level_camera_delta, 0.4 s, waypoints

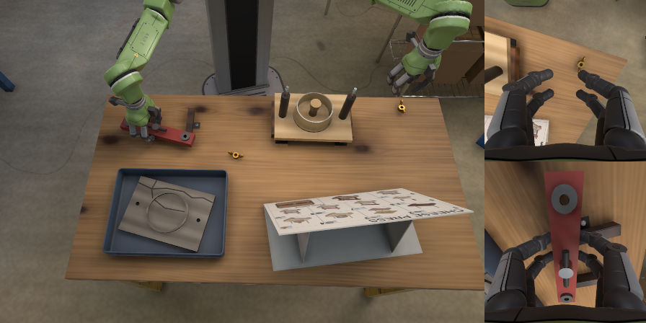R -312 929 549, 0 100 0, 27 0 96, 33, tips 18 -24 146, 18 25 146, -18 25 146, -18 -24 146. L 473 831 632, 0 100 0, 98 0 22, 37, tips 18 27 147, 18 -27 147, -18 -27 147, -18 27 146. Base. Camera 1790, -2 91 42, 100 2 0

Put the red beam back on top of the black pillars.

R515472500500500500485t500535482i500451470m500451470r500548471 L500500500500500500501t500501500i500500500m500500500r500500500 B500500500
